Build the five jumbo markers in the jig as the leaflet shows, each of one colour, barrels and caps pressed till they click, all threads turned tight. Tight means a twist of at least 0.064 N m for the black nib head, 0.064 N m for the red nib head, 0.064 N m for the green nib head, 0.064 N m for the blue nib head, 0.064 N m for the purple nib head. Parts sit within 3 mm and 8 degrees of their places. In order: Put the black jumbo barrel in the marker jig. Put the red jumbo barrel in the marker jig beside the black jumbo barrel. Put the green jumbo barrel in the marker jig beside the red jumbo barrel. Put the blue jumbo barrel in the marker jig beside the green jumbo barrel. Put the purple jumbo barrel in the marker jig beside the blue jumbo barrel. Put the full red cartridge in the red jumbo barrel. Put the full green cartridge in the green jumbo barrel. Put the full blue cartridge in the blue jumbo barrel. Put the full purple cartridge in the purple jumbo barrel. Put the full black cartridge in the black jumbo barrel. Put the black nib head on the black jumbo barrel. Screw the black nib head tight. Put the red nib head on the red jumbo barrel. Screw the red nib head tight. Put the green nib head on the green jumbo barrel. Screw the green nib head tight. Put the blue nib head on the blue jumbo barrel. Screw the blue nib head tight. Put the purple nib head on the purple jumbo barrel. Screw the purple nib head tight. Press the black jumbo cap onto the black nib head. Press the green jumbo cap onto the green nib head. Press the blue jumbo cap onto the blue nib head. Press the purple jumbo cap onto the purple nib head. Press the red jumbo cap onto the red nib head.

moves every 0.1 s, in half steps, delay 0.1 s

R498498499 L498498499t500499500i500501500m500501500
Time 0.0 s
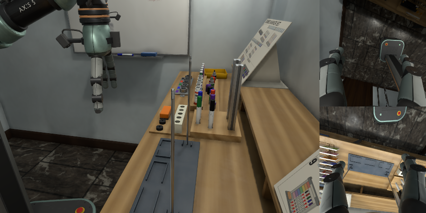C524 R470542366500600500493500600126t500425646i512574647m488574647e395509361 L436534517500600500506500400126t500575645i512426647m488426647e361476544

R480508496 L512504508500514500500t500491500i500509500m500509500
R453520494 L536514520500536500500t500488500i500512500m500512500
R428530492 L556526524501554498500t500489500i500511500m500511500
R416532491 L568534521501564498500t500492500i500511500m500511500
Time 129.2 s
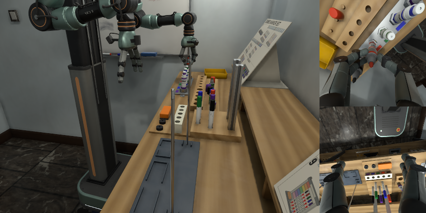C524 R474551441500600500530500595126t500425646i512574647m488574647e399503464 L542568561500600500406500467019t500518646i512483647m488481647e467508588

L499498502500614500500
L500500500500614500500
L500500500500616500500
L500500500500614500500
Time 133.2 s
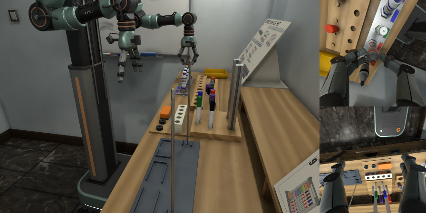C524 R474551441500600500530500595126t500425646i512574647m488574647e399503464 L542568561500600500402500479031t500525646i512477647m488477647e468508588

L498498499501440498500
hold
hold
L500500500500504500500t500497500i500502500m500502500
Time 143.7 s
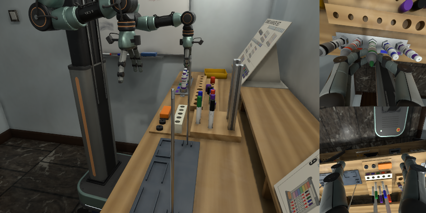C524 R474551441500600500530500595126t500425646i512574647m488574647e399502464 L539567546500600500471500404019t500518645i512482647m488482647e463511569

L499500502500614500500
L499500502500614500500
L499500502500614500500
L499500502500616500500
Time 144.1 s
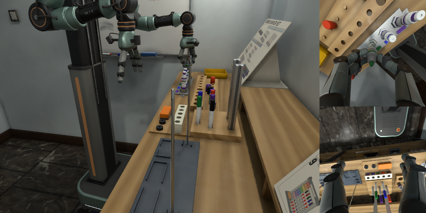C524 R474551441500600500530500595126t500425646i512574647m488574647e399503464 L539567546500600500410500457019t500518645i512482647m488483647e463511570

L499500502500616500500
L499500502499612502500
L499500502500612500500
L499500502500614500500
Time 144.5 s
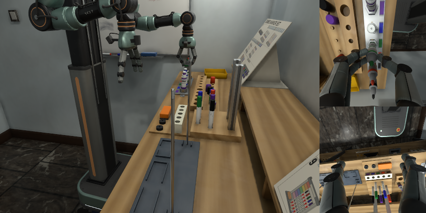C524 R474551441500600500530500595126t500425646i512574647m488574647e399503464 L539567546500600500408500540019t500518645i512482647m488483647e463511570

L499500502500614500500
L500500500500614500500
L500500500500616500500
L500500500500614500500
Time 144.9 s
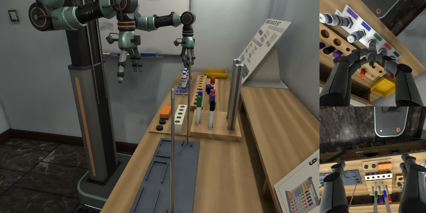C524 R474551441500600500530500595126t500425646i512574647m488574647e399503464 L539567546500600500469500595019t500518645i512482647m488483647e463511570

L500500500500612500500
L500500500500616500500
L500500500500614500500
L500500500500616500500
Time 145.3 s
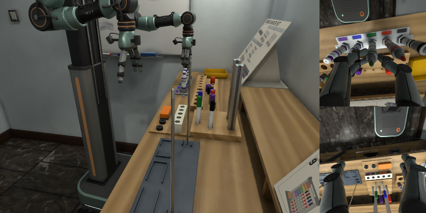C524 R474551441500600500530500595126t500425646i512574647m488574647e399503464 L539567546500600500550500586019t500518645i512482647m488483647e463511570

L500500500500616500500
L498500499500612500500
L498500499498612499500
L497500500498580499500
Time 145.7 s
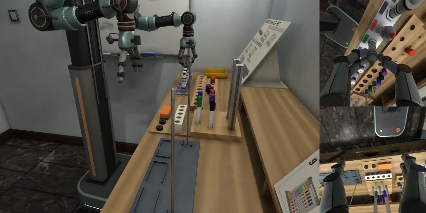C524 R474551441500600500530500595126t500425646i512574647m488574647e399503464 L539567546500600500598500519019t500518645i512482647m488483647e464511570

L499500502500536500500
hold
hold
L499500502500496500500t500495498i500505498m500505498
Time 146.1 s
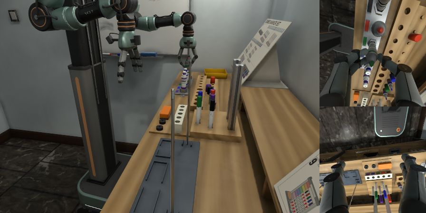C524 R474551441500600500530500595126t500425646i512574647m488574647e399503464 L539567546500600500600500493019t500518645i512482647m488483647e464511570

L499498502500490500500t500499500i500501500m500501500
L499498502500462500500t500501500i500499500m500499500
L499498502500432500500t500502500i500497500m500497500
L499500502500408500500t500503500i500496500m500496500
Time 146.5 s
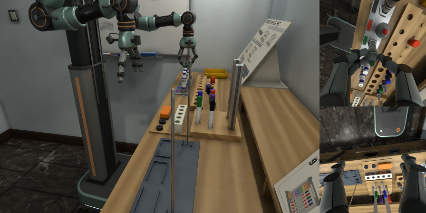C524 R474551441500600500530500595126t500425646i512574647m488574647e399503464 L539567546500600500599500513022t500520646i512481647m488481647e464511570

L499500502500392500500t500504500i500496500m500496500
L499498502500386500500
L497498500500386500500
L497498500500388500500
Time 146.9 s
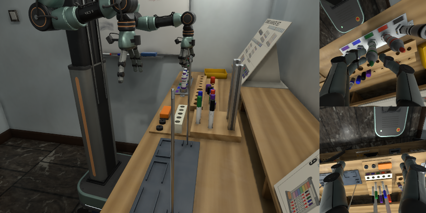C524 R474551441500600500530500595126t500425646i512574647m488574647e399503464 L539567546500600500560500580029t500524646i512477647m488477647e464511571

L497498500502388501500
L497498500502386501500
L497498500500384500500
L497498500500386500500
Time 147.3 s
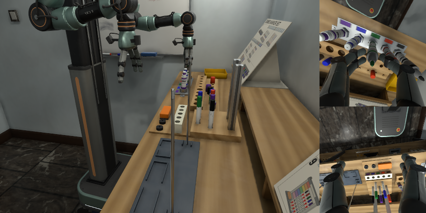C524 R474551441500600500530500595126t500425646i512574647m488574647e399503464 L539567546500600500480500598030t500524646i512477647m488477647e463511570

L497500500500386500500
L498500499500386500500
L498500499500386500500
L498498499500388500500
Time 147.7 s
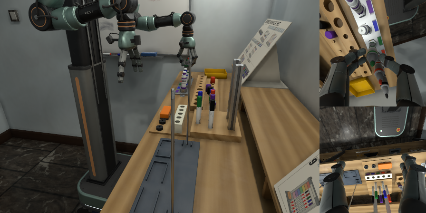C524 R474551441500600500530500595126t500425646i512574647m488574647e399503464 L539567546500600500414500550030t500524646i512477647m488477647e463511570

L498498499500384500500
L499498502500388500500
L499498502500386500500
L500498500502386501500
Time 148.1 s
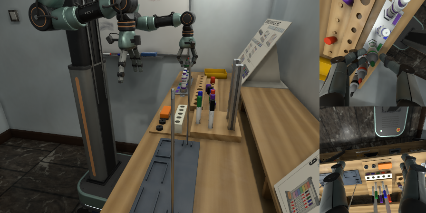C524 R474551441500600500530500595126t500425646i512574647m488574647e399503464 L539567546500600500405500469030t500524646i512477647m488477647e463511570

L498500499502384501500
L498500499500388500500
L500498500500386500500
L502498501500386500500
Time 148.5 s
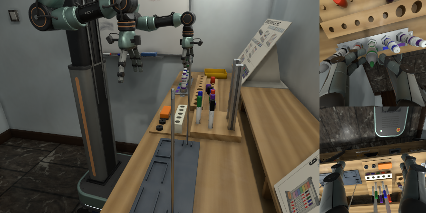C524 R474551441500600500530500595126t500425646i512574647m488574647e399503464 L539567546500600500461500408030t500524646i512477647m488477647e463511570

L500498500501386498500
L500498500501384498500
L500498500500386500500
L500498503500390500500
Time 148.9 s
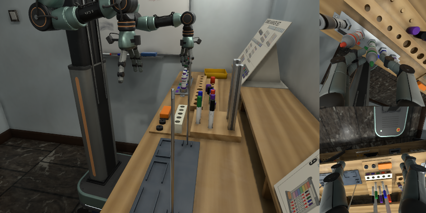C524 R474551441500600500530500595126t500425646i512574647m488574647e399503464 L539567546500600500544500410030t500524646i512477647m488477647e463511570

L499500502500424500500
L499500502500468500500
hold
hold
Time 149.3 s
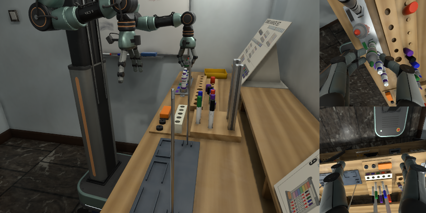C524 R474551441500600500530500595126t500425646i512574647m488574647e399503464 L539567546500600500579500438030t500524646i512477647m488477647e463511570

L498498499500502500500t500497500i500503500m500504500
L498498499500510500500t500494500i500505500m500507500
L498498499500538500500i500505500
L499498502500570500500t500494500i500505500m500507500
L499498502500594500500t500499500i500506500m500501499
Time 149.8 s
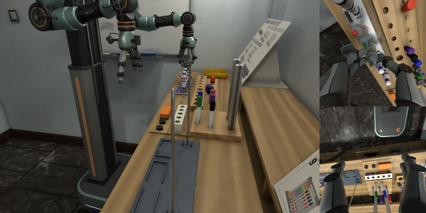C524 R474551441500600500530500595126t500425646i512574647m488574647e399503464 L539567546500600500570500429022t500520646i512480647m488481648e463511570

L499500502500606500500t500496498i500503499m500504498
L498500499498612499500t500492497i500504498m500506497
L498500499498614499500t500489496i500505497m500509497
L497500500500616500500
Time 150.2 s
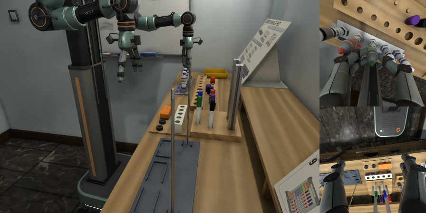C524 R474551441500600500530500595126t500425646i512574647m488574647e399503464 L539567546500600500503500400020t500519646i512482647m488482647e463511570

L497498500500616500500i500506498
L499498502500616500500
L499498502500614500500
L499498502500614500500
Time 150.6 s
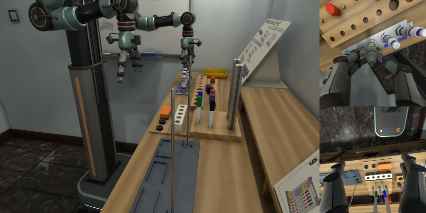C524 R474551441500600500530500595126t500425646i512574647m488574647e399503464 L539567546500600500426500432019t500518646i512482646m488483647e463511570

L499498502498612499500
L499500502497616500500
L499500502500614500500
L499498502500616500500
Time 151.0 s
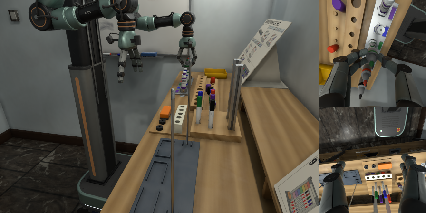C524 R474551441500600500530500595126t500425646i512574647m488574647e399503464 L539567546500600500400500510019t500518646i512482646m488483647e463511570

L499500502500612500500
L499500502500614500500
L500500500500614500500
L500500500500614500500
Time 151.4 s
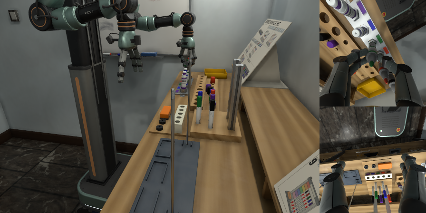C524 R474551441500600500530500595126t500425646i512574647m488574647e399503464 L539568546500600500443500582019t500518646i512482646m488483647e463511570

L500500500500614500500
L500500500500614500500
L498500499500616500500
L497500500500614500500
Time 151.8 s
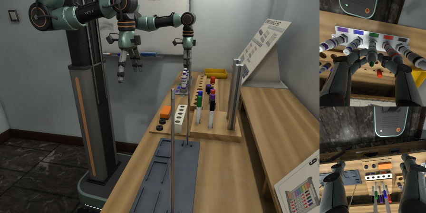C524 R474551441500600500530500595126t500425646i512574647m488574647e399503464 L539568546500600500523500597019t500518646i512482646m488483647e463511570

L497500500500614500500
L500500500500616500500
L500500500500614500500
L498500499500610500500
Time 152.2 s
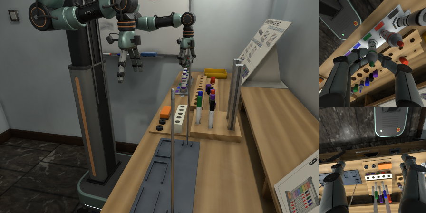C524 R474551441500600500530500595126t500425646i512574647m488574647e399503464 L539568546500600500588500547019t500518646i512482646m488483647e464511570

L498500499500576500500
L499500502500530500500
L499500502
hold
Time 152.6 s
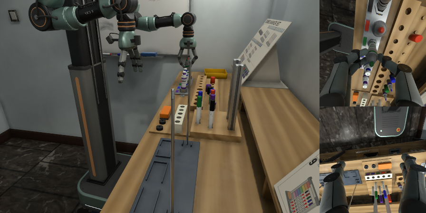C524 R474551441500600500530500595126t500425646i512574647m488574647e399503464 L539568546500600500600500493019t500518646i512482646m488483647e464511570

Lt500492497i500505498m500507498
L499498502t500497499i500502499m500503499
L499496502500494500500t500501500i500499500m500499500
L499496502500468500500t500502500i500498500m500498500
L499498502500436500500t500503500i500497500m500497500
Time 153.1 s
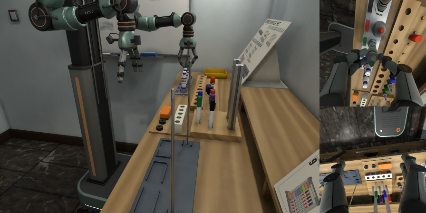C524 R474551441500600500530500595126t500425646i512574647m488574647e399503464 L539568546500600500600500495021t500519646i512481646m488482647e464511570

L499498502500410500500t500504500i500496500m500496500
L499498502500398500500i500496500
L499498502500388500500i500499500
L497498500500384500500
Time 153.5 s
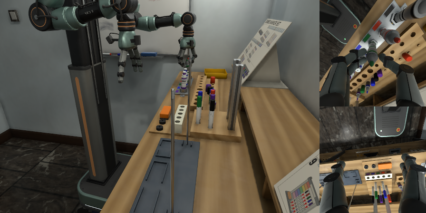C524 R474551441500600500530500595126t500425646i512574647m488574647e399503464 L539567546500600500585500552028t500523646i512478646m488478647e464511571

L497498500500388500500i500500501
L497498500500386500500
L497498500500386500500
L497500500502386501500
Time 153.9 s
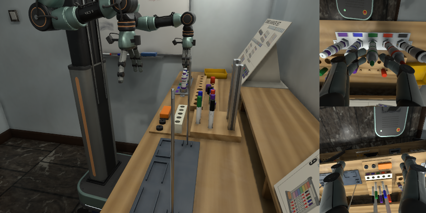C524 R474551441500600500530500595126t500425646i512574647m488574647e399503464 L539567546500600500516500599030t500524646i512477647m488477647e463511571

L497500500502384501500i500500499
L498498499500386500500
L498498499500386500500
L497498500500386500500
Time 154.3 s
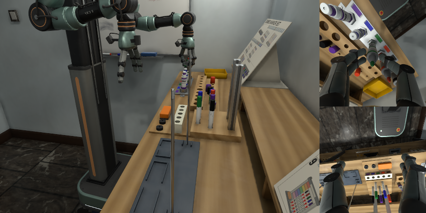C524 R474551441500600500530500595126t500425646i512574647m488574647e399503464 L539567546500600500437500577030t500524646i512477647m488477647e463511570

L497498500500386500500
L498498499500384500500
L498500499500384500500
L500500500500386500500
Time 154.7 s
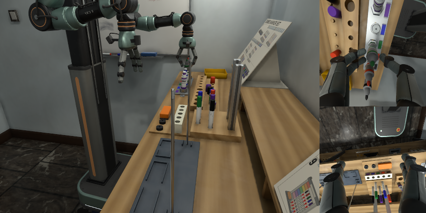C524 R474551441500600500530500595126t500425646i512574647m488574647e399503464 L539567546500600500400500503030t500524646i512477646m488477647e463511570

L500498500502386501500
L500498500502388501500
L498498499500388500500
L500498500501388498500
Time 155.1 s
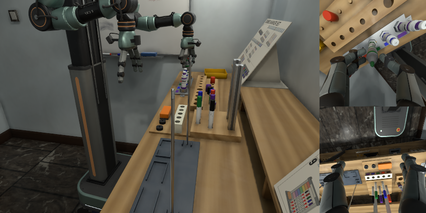C524 R474551441500600500530500595126t500425646i512574647m488574647e399503464 L539567546499600500432500427030t500524646i512477646m488477647e463511570

L500498500500386500500
L500500500500384500500
L500500503500386500500
L500498500500388500500
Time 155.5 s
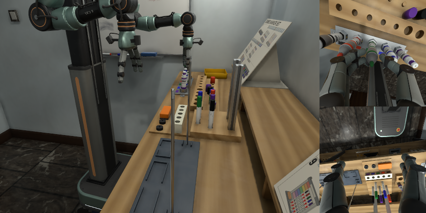C524 R474551441500600500530500595126t500425646i512574647m488574647e399503464 L539567546500600500510500400030t500524646i512477646m488477647e463511570

L500498500502386501500
L500498500502416501500
L499498502500460500500
hold
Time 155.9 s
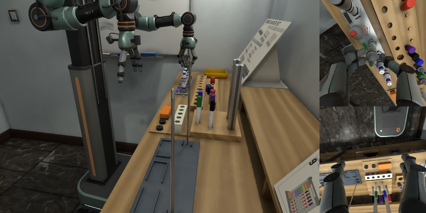C524 R474551441500600500530500595126t500425646i512574647m488574647e399503464 L539567546500600500576500435030t500524646i512477646m488477647e464511570

hold
L499500502500500500500t500498499m500502499
L500500500500502500500t500494499i500504500m500506499
L500498500500510500500t500494500
L498498499500538500500i500504500m500505500
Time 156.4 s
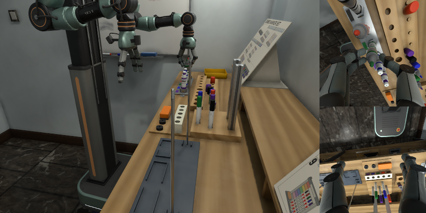C524 R474551441500600500530500595126t500425646i512574647m488574647e399503464 L539568546500600500578500437027t500522645i512477646m488479647e464511570

L497498500500568500500t500501500i500504500m500499500
L497500500498594499500i500501500
L497500500498608499500t500496499i500501500m500503499
L497500500500614500500t500492498i500504499m500506499
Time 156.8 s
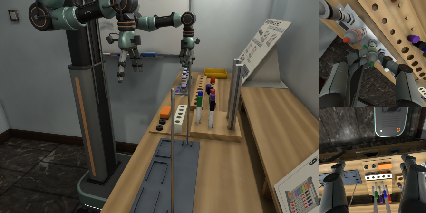C524 R474551441500600500530500595126t500425646i512574647m488574647e399503464 L539568546500600500543500410023t500521646i512481647m488480647e464511570

L497500500500614500500t500489497i500506498m500508498
L497498500500614500500
L499498502498614499500m500508498
L499500502498614499500
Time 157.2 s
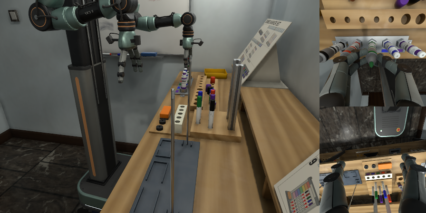C524 R474551441500600500530500595126t500425646i512574647m488574647e399503464 L539568546500600500461500408019t500518645i512482646m488481647e463511570

L497500503498616499500
L499498502500616500500
L499500502500616500500
L499500502500616500500
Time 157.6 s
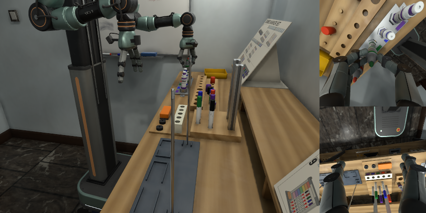C524 R474551441500600500530500595126t500425646i512574647m488574647e399503464 L539568546500600500405500468019t500518645i512482646m488482647e463511570

L499500502500614500500
L499500502498614499500
L500500500498612499500
L500500500500614500500
